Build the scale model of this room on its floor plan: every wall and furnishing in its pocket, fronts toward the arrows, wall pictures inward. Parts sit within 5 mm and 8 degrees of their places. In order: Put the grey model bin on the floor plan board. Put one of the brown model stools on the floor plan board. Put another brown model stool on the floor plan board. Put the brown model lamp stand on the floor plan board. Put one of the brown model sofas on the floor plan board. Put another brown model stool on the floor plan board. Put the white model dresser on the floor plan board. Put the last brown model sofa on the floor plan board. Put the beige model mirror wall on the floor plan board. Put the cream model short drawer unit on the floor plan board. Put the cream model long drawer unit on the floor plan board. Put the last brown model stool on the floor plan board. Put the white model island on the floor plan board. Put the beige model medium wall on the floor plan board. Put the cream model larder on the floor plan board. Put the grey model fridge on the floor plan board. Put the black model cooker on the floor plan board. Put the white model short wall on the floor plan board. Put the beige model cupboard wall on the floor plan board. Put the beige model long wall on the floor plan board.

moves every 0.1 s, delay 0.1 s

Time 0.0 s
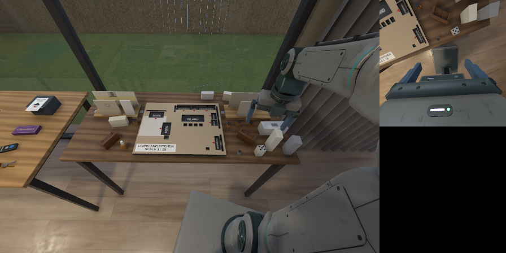C551 R567606338500600500595500470110e546518258

hold
R500497500
R500490500e500491500
R500482500e500482500
R500476500e500477500
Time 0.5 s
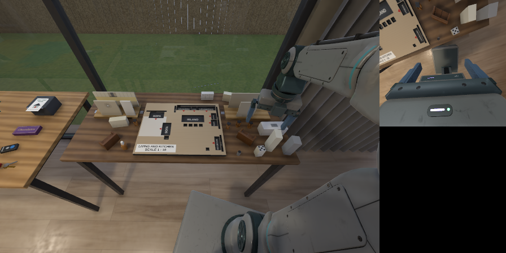C551 R567605338500600500595500470110e546518258

R500476500e500478499
R500477500e500479499
R500483500e500479501
R500491500e500485502
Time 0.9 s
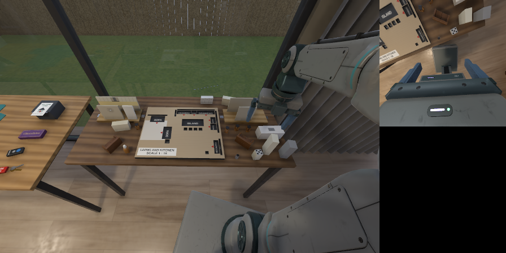C551 R567605338500600500595500470110e546518258

hold
hold
hold
hold
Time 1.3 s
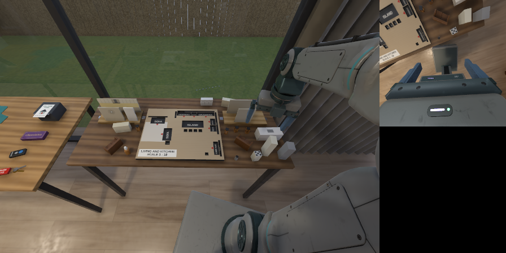C551 R567606338500600500595500470110e546518258

R500509501
R499521503
R499537506
R498549507500500500475
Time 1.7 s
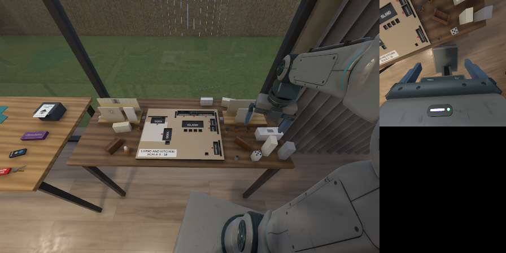C551 R567614340500600500595500470110e547518263

R498560508
R497566508500500500465
R497569508
R498570507501500500476
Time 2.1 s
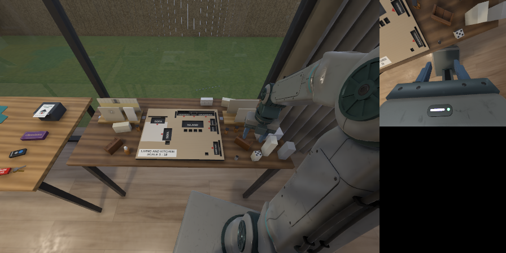C551 R566642343500600499595499470055e551522281

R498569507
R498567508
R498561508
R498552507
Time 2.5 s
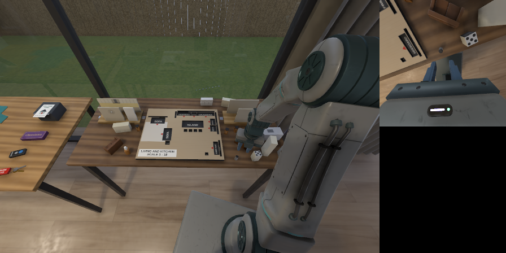C551 R565667346500600500595500470032e555530300

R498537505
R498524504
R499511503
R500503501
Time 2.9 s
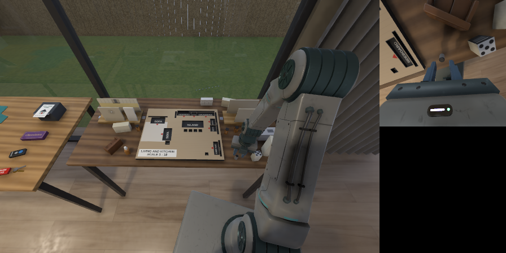C551 R564682348500600500595500470032e557542315

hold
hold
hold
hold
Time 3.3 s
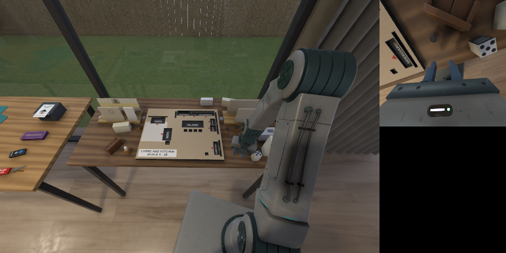C551 R564682348500600500595500470032e557542315

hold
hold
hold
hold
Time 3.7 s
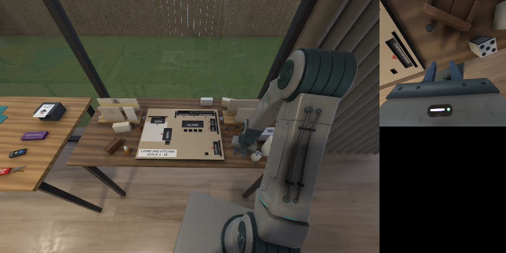C551 R564682348500600500595500470032e557542315

hold
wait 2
R500500504500504500500
R500500509500509500500
R501500517500517500500
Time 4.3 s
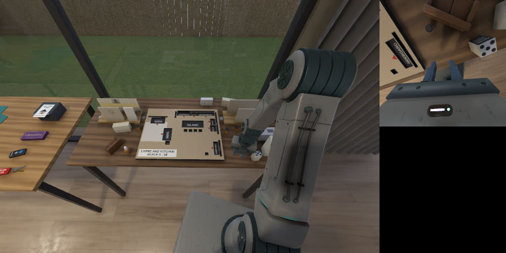C551 R564682349500600500594500466032e557542316

R501499523500524500497
R501499528500529500500
R501500530500531500497
R501501530500530500500
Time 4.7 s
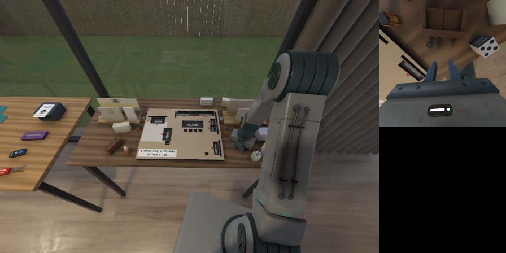C551 R565681359501600500576500435026e552546320

R501501526500528500500
R501500519500520500500
R501500512500512500500
R501500506500506500500
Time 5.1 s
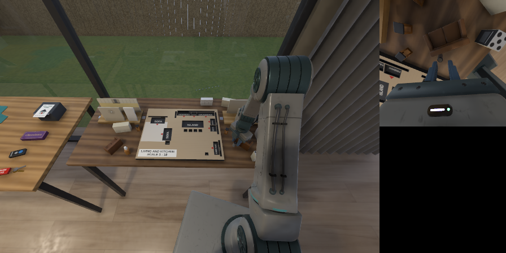C551 R565682369500600499549499413026e548549324

hold
hold
hold
R500508500
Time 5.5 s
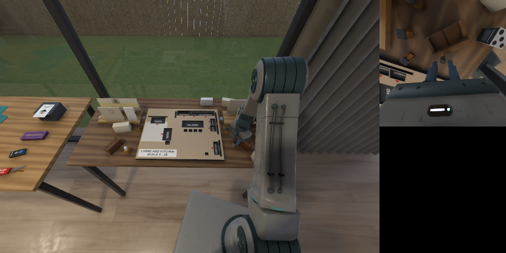C551 R565682370500600499546499411026e548550325

R500515500
R500518500
R500516500
R500511500501500500500
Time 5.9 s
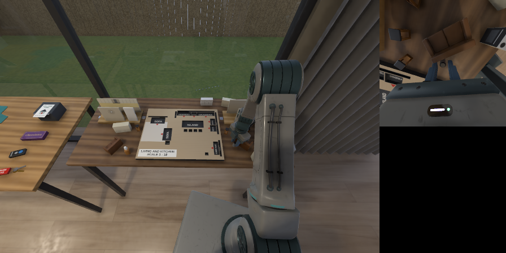C551 R565688370500600499546499411026e549554328

R501506500
hold
R500500500
R500499500500500500483
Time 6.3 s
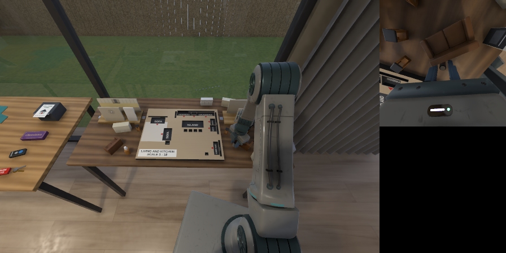C551 R566690370500600500546500411026e549555329

hold
hold
R500500500
hold
R500500500500500500504
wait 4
R493492497500502500500
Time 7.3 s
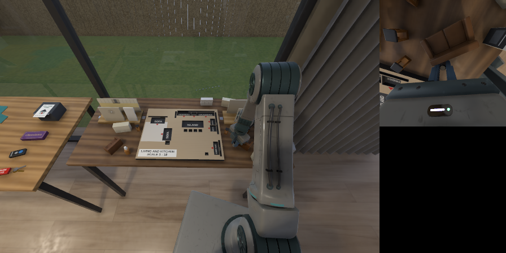C551 R566690370500600500546500411015e549555329

R483484493500506500500
R467477487500511500500
R454476482500515500500
R445481479499518500500
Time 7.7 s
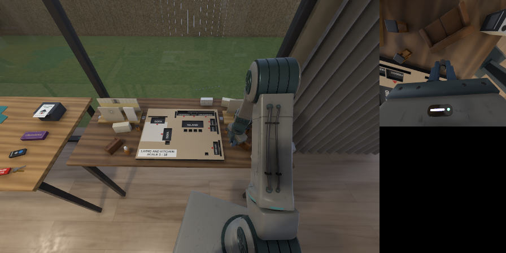C551 R556683366500600500536500407015e539547322

R442489478499520500500
R444497478500519500500
R449503480500517500500
R463506485500513500500
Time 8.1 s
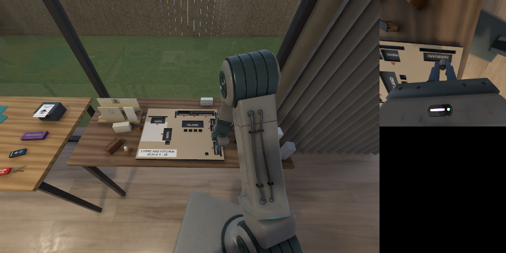C551 R532679357501600500509500400015e522543314

R477507491500508500500
R489505496500504501500
hold
R500500500
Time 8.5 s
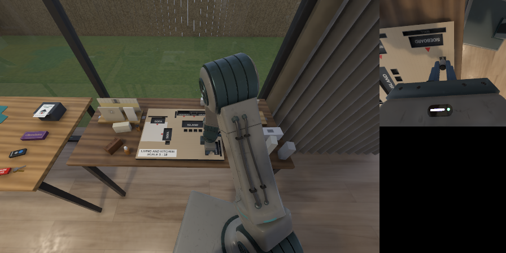C551 R523681354500600500498500400015e517544314

hold
R501500500
R500505500
R500510500
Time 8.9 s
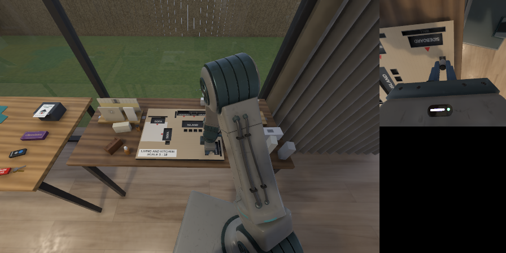C551 R523682354500600500498500400015e517545314

R500512500
R500510500
R500508500
R500506500
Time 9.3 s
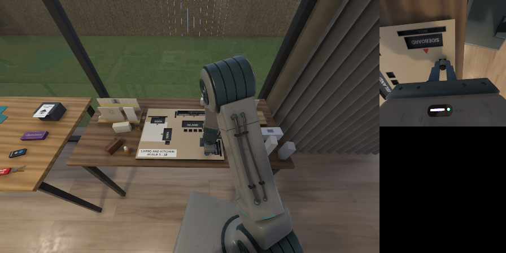C551 R523686354500600500498500400015e518547317

hold
R500501500
hold
hold
R500500500500500500510
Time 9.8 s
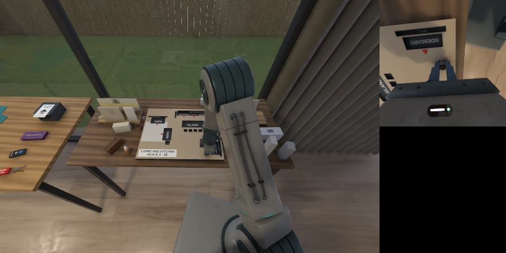C551 R523687354500600500498500400015e518548318

R500500500500500500509
hold
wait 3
R501490500
R501478501500499500500
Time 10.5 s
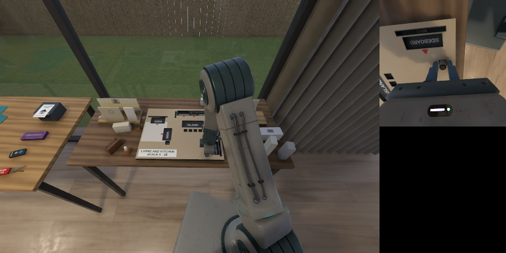C551 R523687354500600500498500400024e518547317

R504465505500495500500
R509460511500490500500
R519466523500481500500
R528478532500473500505
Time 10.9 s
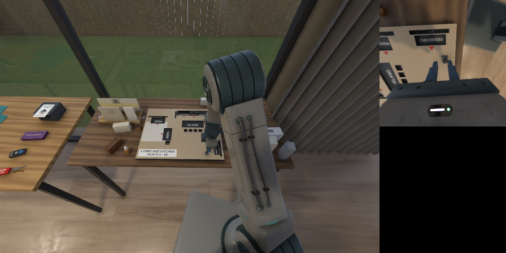C551 R526672357500600500509500400024e521540310

R534491540500467500500
R536500543500464500506
R537507544500463500500
R538512543500464500500
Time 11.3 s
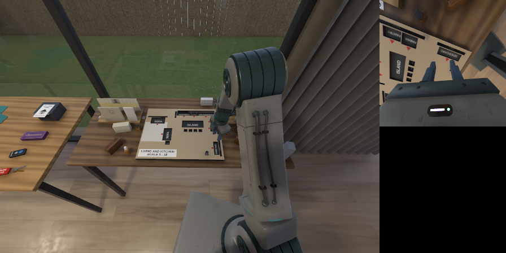C551 R540669374500600500555500416035e534545319

R536516541500466499500
R532517537501469500500
R523515527501476500500
R515512517501485500500
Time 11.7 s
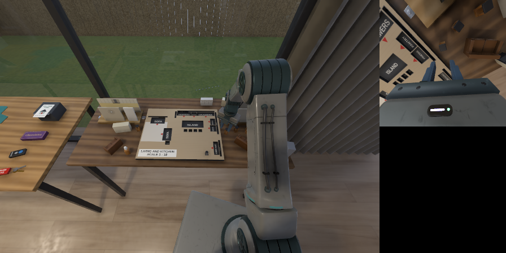C551 R555676390500600499587499451035e546556330

R506507508500493500500
hold
R500500500
hold
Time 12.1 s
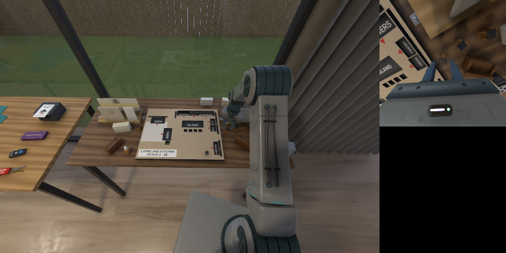C551 R557679393500600499591499459035e547558331

R500502500
R500510500
R500519500
R499523500
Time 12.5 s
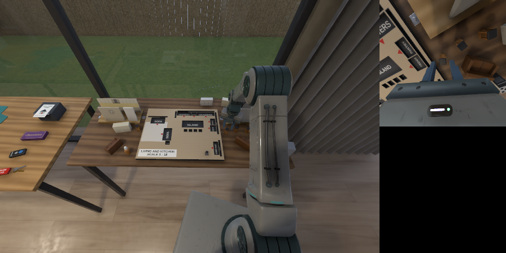C551 R558680393501600499591499459035e547559332

R500521500
R500514499
R500507500
R500503500
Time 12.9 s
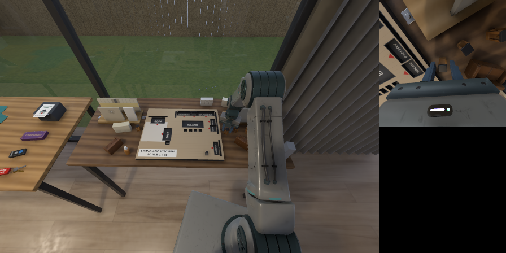C551 R557689393500600499591499459035e548565336

hold
hold
R500499500501500500477
hold
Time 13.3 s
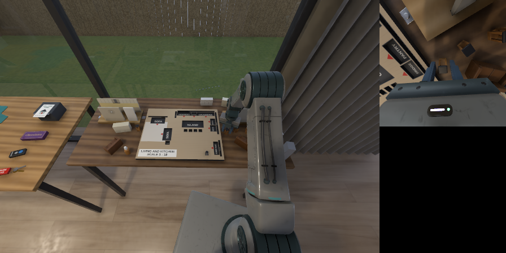C551 R557689393501600500591499459033e548565336

R500500500500500500500
hold
R500500500500500500492
hold
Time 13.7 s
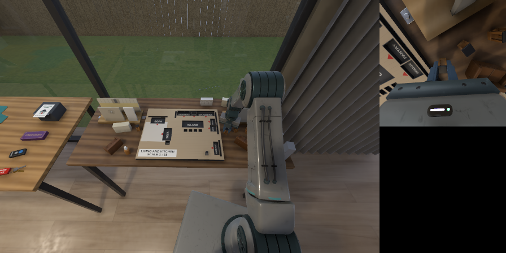C551 R557689393501600500591500459019e548565336

hold
R499492500
R496483500500499500500
R486474500500496500500
R474472500500492500500
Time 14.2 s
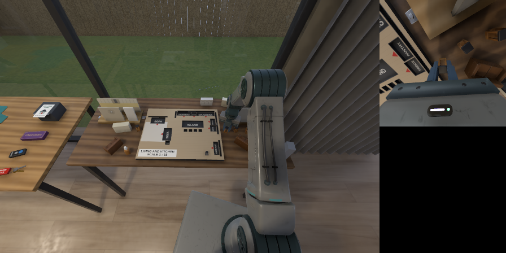C551 R555683393500600500592500461019e546561333

R461477501499489500500
R454486502499487500500
R450495502500486500500
R450501502500486500500
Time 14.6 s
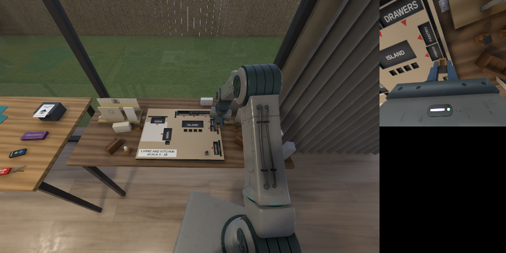C551 R539676394501600500597499476019e540557331

R452506501500486500500
R457509502500488500500
R468509501501491500500
R480508500501494500500
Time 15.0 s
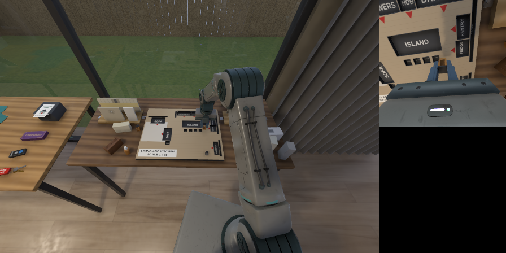C551 R520679395501600500600499495019e531560331

R491505500
hold
hold
hold
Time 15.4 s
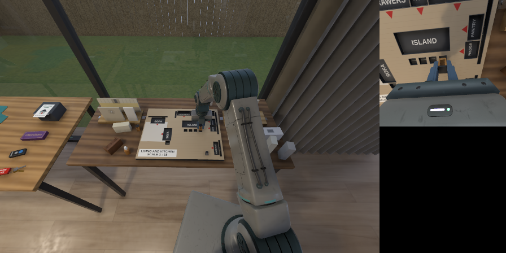C551 R516681395501600500600499498019e528562332

hold
R500505500499500500500
R501511500
R501513500
R500510500
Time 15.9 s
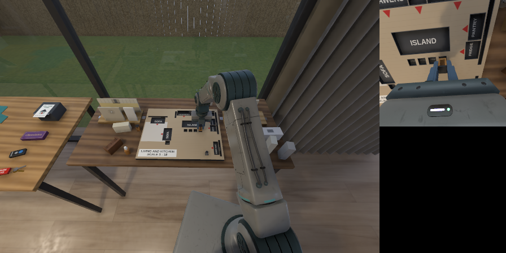C551 R517684395501600499600499498019e528564333

R500508499
R500507500
R500503500
hold
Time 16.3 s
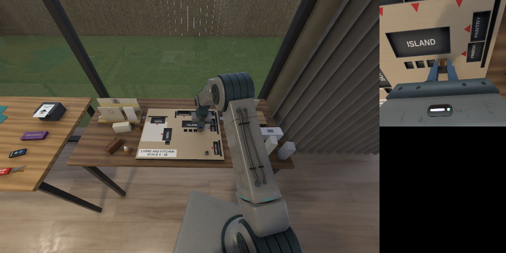C551 R517687395501600500600499498019e528566334

hold
R500500500500500500511
hold
hold
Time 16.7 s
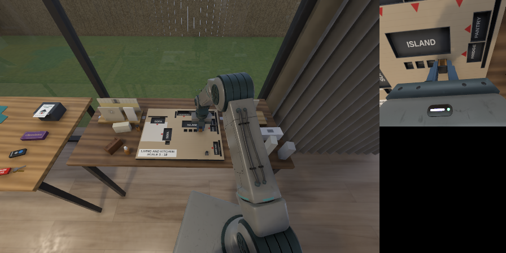C551 R516687395501600500600499498030e528566334

hold
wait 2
R500492499
R500484499
R500479500
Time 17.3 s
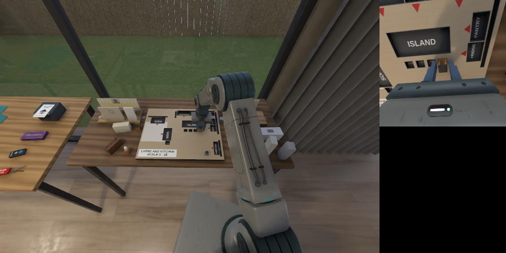C551 R516685395501600500600499498030e528565334

R502479500
R508481501
R518484500
R535489500500501500500
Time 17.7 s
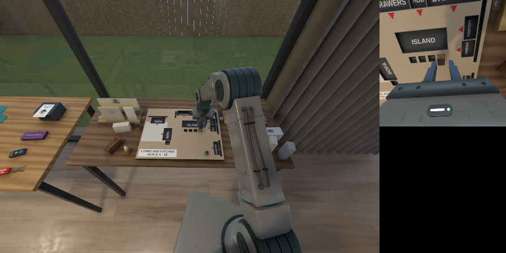C551 R520676395501600500600499498030e531559330

R550494500500502500500
R560497500
R564500500500502500504
R566502500500502500500
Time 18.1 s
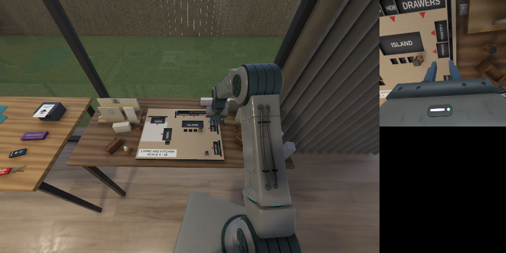C551 R543674395501600500600499496034e543556330

R567504500500502500500
R567505500500502500500
R565506499500502500500
R562506500500502500500
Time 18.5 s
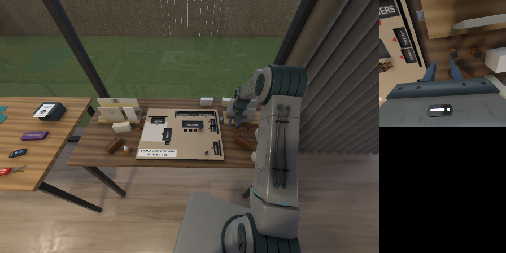C551 R571676395500600500600500493034e559559330

R556506500
R541505500500501500500
R526503500
R511502500
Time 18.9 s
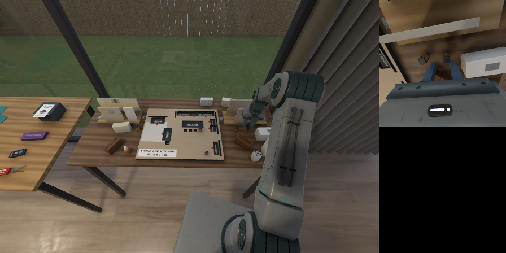C551 R590678394500600499600500491034e569563331

hold
R500500500
hold
hold
hold
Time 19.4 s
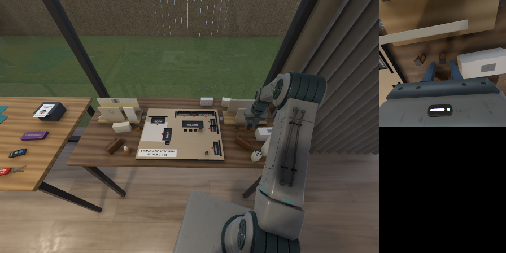C551 R591679394500600499600500491034e570563331

R500510500500501500500
R500521500
R500525500
R500521500
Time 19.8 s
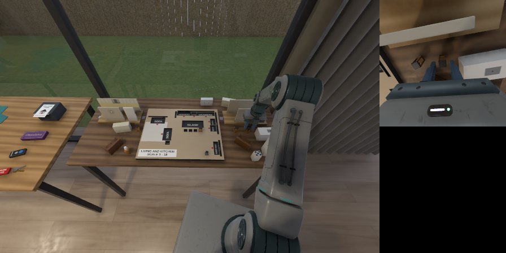C551 R591685394500600499600500490034e570567333

R500514500
R500507500
hold
hold
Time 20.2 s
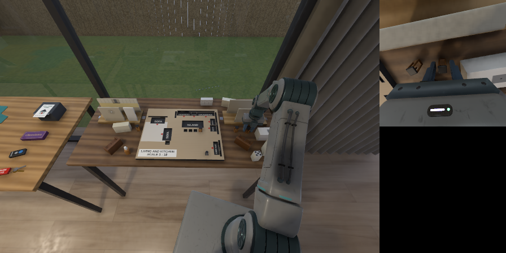C551 R591689394500600499600500490034e571570334

R500500500500500500478
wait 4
R500500500500500500492
hold
hold
R500492500
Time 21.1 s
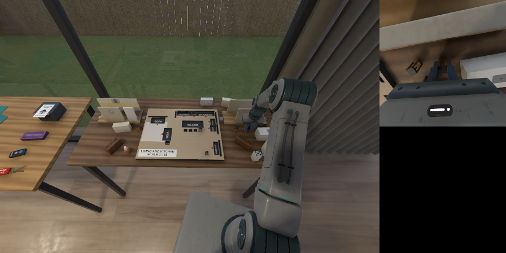C551 R591689395500600499600500490019e571570334

R499483500
R492473499
R482468499
R467465500500499500500
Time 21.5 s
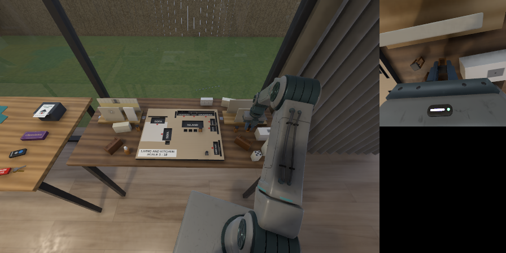C551 R588681394500600499600500490019e568563331

R453467500
R443473500500498500500
R438480500
R437487500500499500500
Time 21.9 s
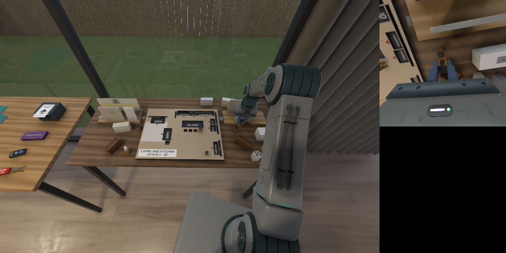C551 R568669395501600500600499492019e555553327

R437492500500499500500
R437497500500498500500
R437502500e464502501
R437506501500498500500
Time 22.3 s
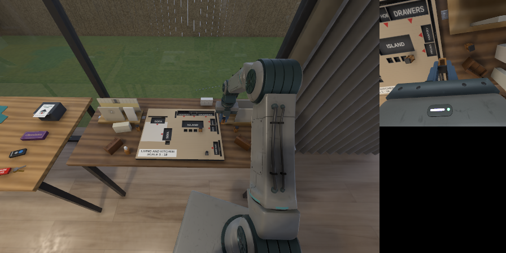C551 R541666395501600500600499494019e540552326

R437510501
R437514500500498501500
R438517500
R441520500500499500500
